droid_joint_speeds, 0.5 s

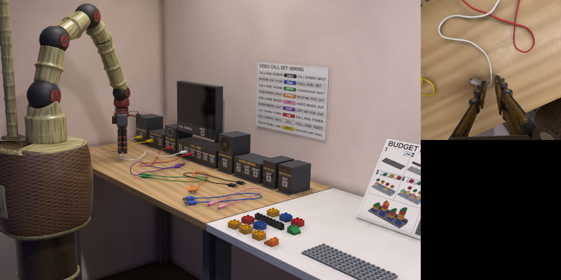R joints -20 19 35 99 2 27 -130, 503 182 861, -1 2 -100, -53 -85 -1, 21. Torso joints 252. Base. Camera -859 -1937 1451, 66 72 -21, 74 -68 0

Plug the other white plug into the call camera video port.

[0.00, 0.12, 0.06, -0.05, -0.03, -0.14, 0.03, 0.87, 0.000, 0.000, 0.000, 0.000]
